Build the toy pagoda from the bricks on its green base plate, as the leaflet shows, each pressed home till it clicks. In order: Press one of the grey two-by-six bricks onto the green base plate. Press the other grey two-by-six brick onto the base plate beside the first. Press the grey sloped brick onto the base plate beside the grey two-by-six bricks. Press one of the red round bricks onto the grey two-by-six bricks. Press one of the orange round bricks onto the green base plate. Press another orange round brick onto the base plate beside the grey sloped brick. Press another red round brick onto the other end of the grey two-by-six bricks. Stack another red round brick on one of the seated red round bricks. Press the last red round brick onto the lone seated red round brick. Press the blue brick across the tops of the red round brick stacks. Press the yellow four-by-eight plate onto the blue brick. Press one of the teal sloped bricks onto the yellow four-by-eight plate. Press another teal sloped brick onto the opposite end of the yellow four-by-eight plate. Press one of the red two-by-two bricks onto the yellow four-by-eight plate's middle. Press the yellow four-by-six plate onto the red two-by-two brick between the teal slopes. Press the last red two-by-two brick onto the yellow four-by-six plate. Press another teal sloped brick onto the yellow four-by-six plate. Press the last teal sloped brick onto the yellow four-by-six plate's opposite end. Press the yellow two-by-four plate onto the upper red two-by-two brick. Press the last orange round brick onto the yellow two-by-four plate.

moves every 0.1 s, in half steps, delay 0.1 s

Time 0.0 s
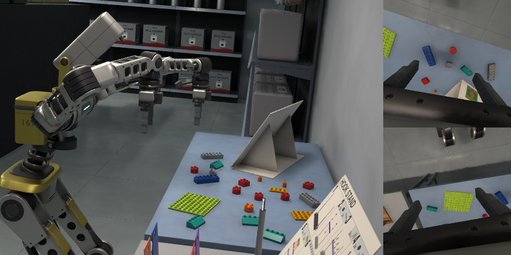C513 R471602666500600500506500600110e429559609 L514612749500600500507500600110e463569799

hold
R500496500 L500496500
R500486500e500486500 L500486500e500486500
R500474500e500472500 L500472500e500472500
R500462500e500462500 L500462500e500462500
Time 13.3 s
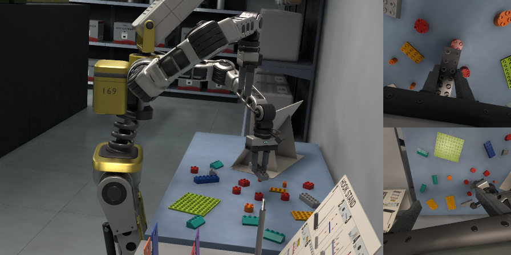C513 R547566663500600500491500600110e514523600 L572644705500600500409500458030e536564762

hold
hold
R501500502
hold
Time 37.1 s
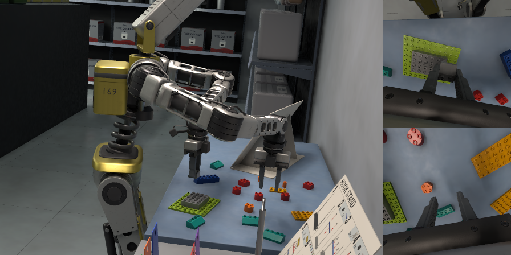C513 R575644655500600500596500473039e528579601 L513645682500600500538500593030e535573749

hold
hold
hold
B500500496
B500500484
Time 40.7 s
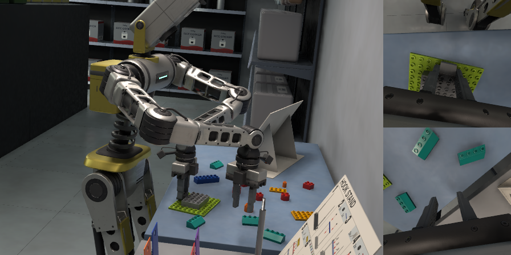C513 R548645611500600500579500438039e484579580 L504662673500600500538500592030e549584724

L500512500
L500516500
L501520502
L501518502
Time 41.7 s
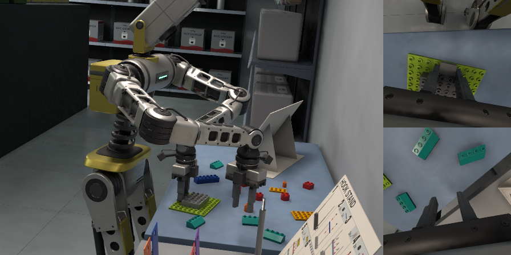C513 R548645612500600500579500438039e484579580 L504664673501600500538500592030e549585724

hold
hold
hold
hold
L502472501
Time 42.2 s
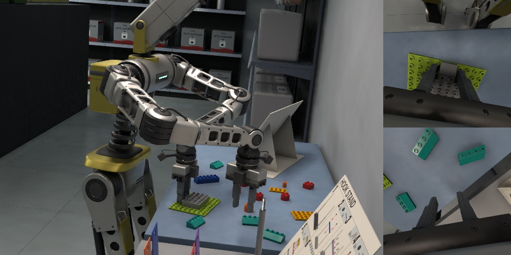C513 R548644611500600500579500438039e484579580 L504664673501600500538500592042e549585724

L509444504500496500513
L538440510500478500500
L567450517500460500500
L584466521500448500500
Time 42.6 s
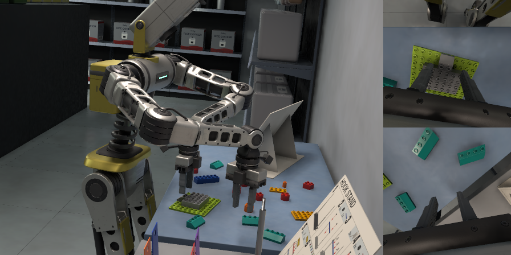C513 R548644611500600500579500438039e484579580 L508654674501600499532500595055e552579728

L589484523500440500500
L587496522500436500500
L582500521500434500500
L580502520500434500500
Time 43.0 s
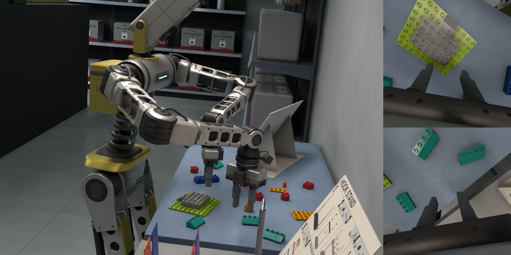C513 R548644611500600500579500438039e484579580 L529650679500600500482501598055e556576745

L576504521502434499500
L574504519502432499500
L574504519500432500500
L574504519500432500500
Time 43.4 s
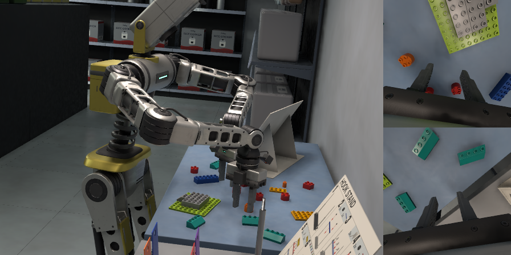C513 R548644611500600500579500438039e484579580 L546650684500600501436500576055e555576753

L574504519499432498500
L574504519499434498500
L576502519499434498500
L578502518500434500500
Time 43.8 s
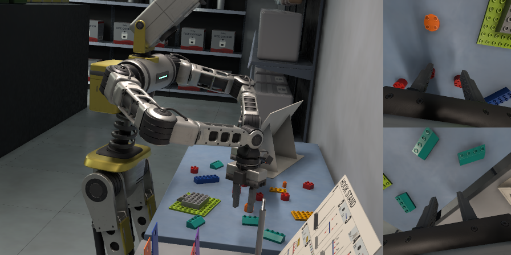C513 R548644611500600500579500438039e484579580 L562651688500600500406500535055e555577757

L580504520500434500500
L583504523500436500500
L585504523499438498500
L584504521499444498500
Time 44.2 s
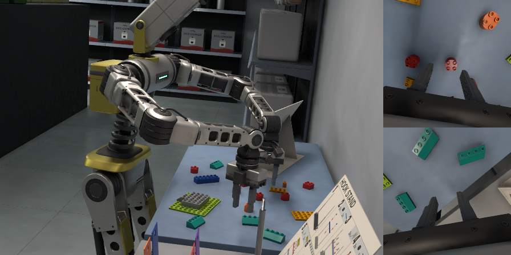C513 R548644611500600500579500438039e484579580 L580652693500600500401500485055e555578757

L580502520499454498500
L562502516499468498500
L542502511500482500500
L522500504500492500500
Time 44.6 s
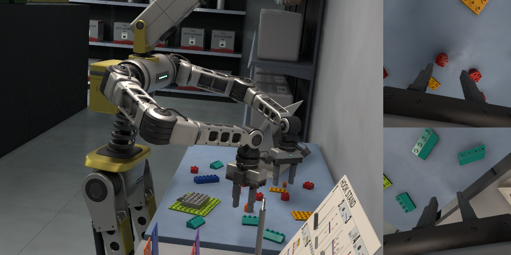C513 R548644611500600500579500438039e484579580 L596653697500600500411500455055e555579753

hold
hold
hold
L498522501500496500500
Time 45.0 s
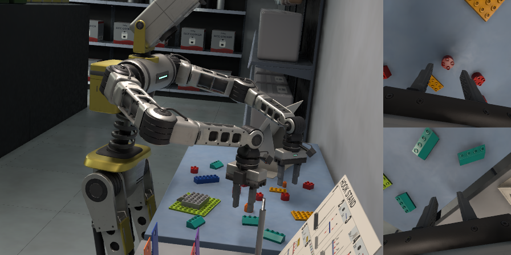C513 R548644611500600500579500438039e484579580 L597652697500600500412500453055e555579752

L496542499500490500500
L496550499500490500500
L500544500499494498500
L500534500499496498500
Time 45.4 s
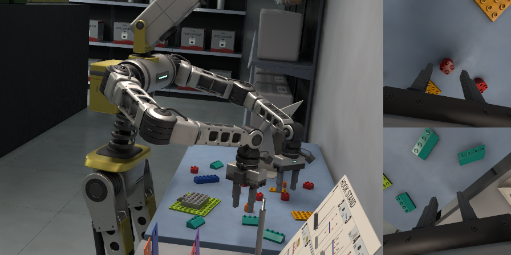C513 R548645611500600500579500438039e484579580 L597661697500600500414500448055e554584750

L500524500
hold
hold
hold
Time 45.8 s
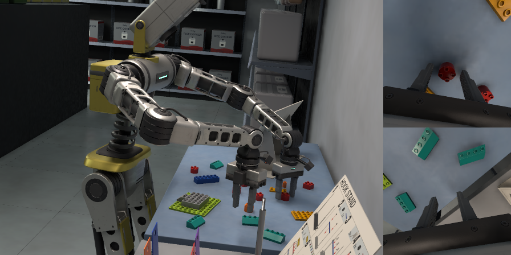C513 R548645611500600500579500438039e484579580 L597665697501600500415500447055e553586749

L500500500500500500460
L500500500500500500460
L500500500500500500460
L500500500500500500490
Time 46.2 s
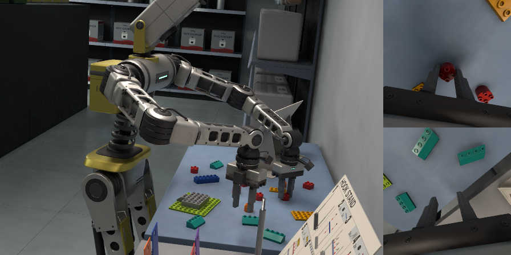C513 R548645611500600500579500438039e484579580 L597665697501600500415500447030e553586750

L500500500500500500490
L500500500500500500490
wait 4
L498476499
L488452495
L458446482500504500500
L425456468501508502500
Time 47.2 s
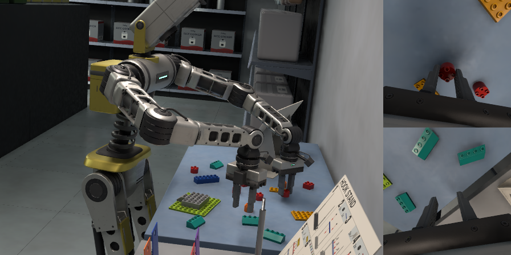C513 R548645611500600500579500438039e484579580 L595658696501600500415501448030e554581753

L402472458501512502500e505480509
L392486455501516502500
L390494453501518502500
L389496451501518502500
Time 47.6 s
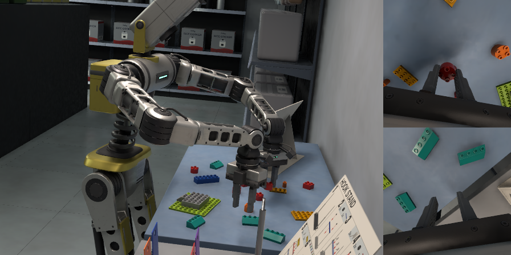C513 R548644611500600500579500438039e484578580 L573653687501600500410500457030e555579754

L390496453500518500500
L388496454500518500500
L390496453501520502500
L390496453501520502500
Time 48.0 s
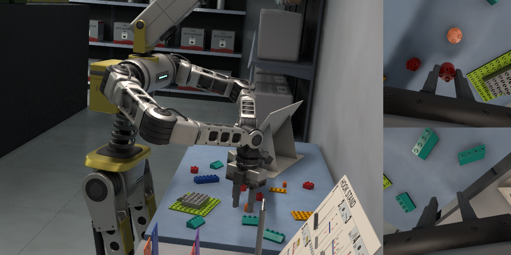C513 R548645611500600500579500438039e484578580 L552652678501600500405501468030e555580748

L392496453500518500500
L395496456500516500500
L404498460500512500500
L418502464500510500500
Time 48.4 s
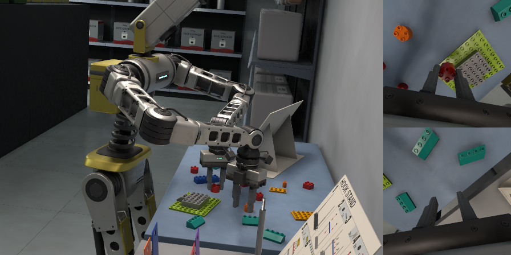C513 R548645611500600500579500438039e484578580 L525651667501600500402501482030e551583731

L436512472499506502500
L455522481499504502500
L475524490
L491522496
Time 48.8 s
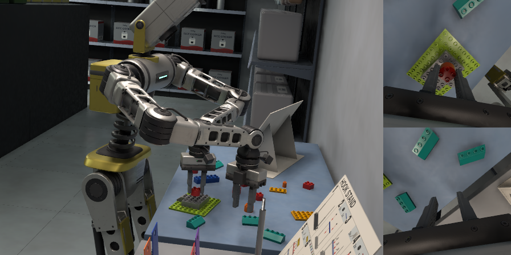C513 R548644611500600500579500438039e484578580 L513654661500600500401500487030e547587723

L499514498
hold
hold
hold
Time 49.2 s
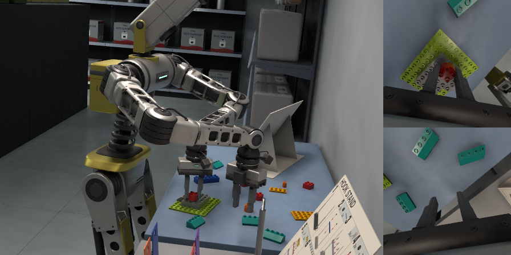C513 R548645611500600500579500438039e484578580 L512657661500600500401500487030e547588723

hold
L501502502
L501504504
L501506502
L500508500
L500512500
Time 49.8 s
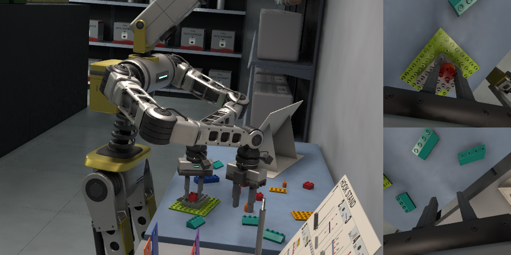C513 R548644611500600500579500438039e484578580 L512658661500600500401500487030e547589723

L501516502502498499500
L501522502
L501520502
L501522504
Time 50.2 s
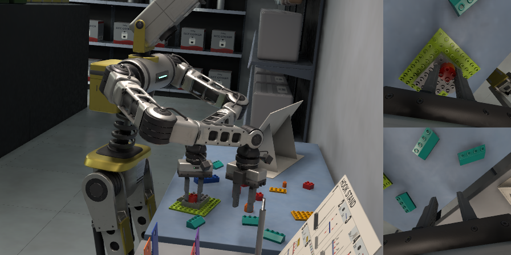C513 R548644612500600500579500438039e484578580 L512659661500600500401500486030e547589723

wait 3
L501512502
L502504499500500500512
L502502499
hold
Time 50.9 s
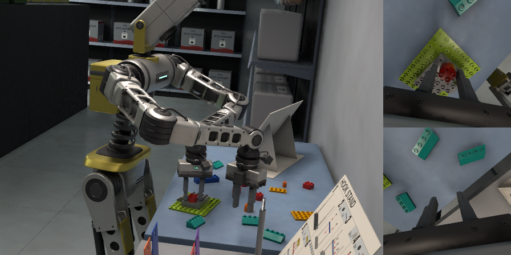C513 R548645611500600500579500438039e484579580 L513659661500600500401500486042e547589723

L500498500
hold
hold
hold
L500474500
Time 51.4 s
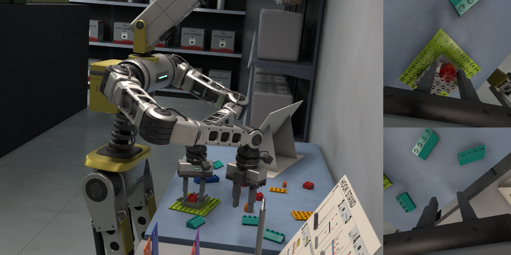C513 R548644611500600500579500438039e484578580 L512659661500600500401500486042e547589723

L504448507500498500497
L516438535500488500500
L528444567500476500500
L537462590500466500500
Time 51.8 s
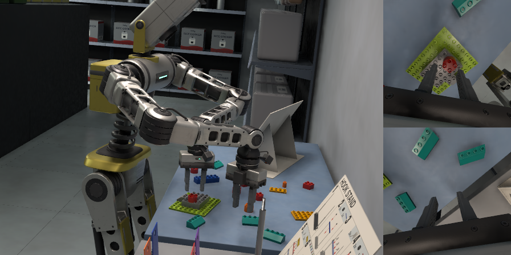C513 R548645611500600500579500438039e484578580 L515648666500600499402500480039e552583731

L542480601502460499500
L544492602502454499500
L542500601500450500500e502484615
L541502599501450502500e490486617
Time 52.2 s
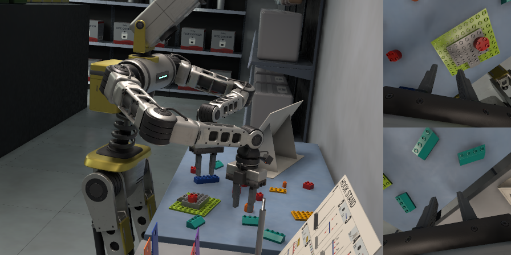C513 R548645611500600500579500438039e484579580 L524644688501600499413500450039e554580756

L543500598502450501500e479490620
L541502599502452499500e468486619
L542502601500454500500
L542502601500458500500
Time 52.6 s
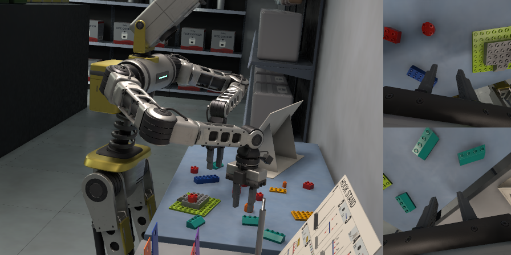C513 R548644611500600500579500438039e484578580 L533644710500600500438500422039e547577783

L540502595502464499500
L531502575502476499500
L522502550500486500500
L511500524
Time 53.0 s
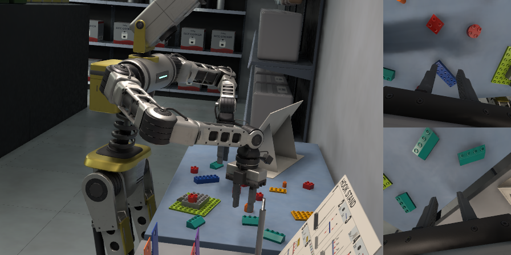C513 R548644612500600500579500438039e484578580 L541644728500600500458500409039e536573800

L504500507
hold
hold
B500500501
B500500509
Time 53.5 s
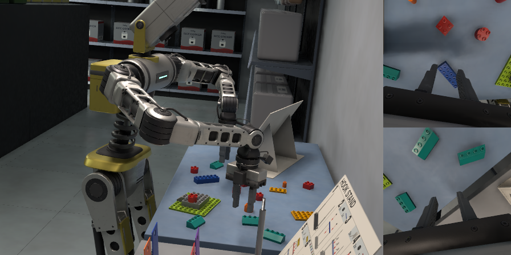C513 R548644611500600500579500438039e484578580 L542644730500600500459500409039e536573800

B500500525
R501500502 B500500542
R501500504 L499500502 B500500555
L499500502 B500500563
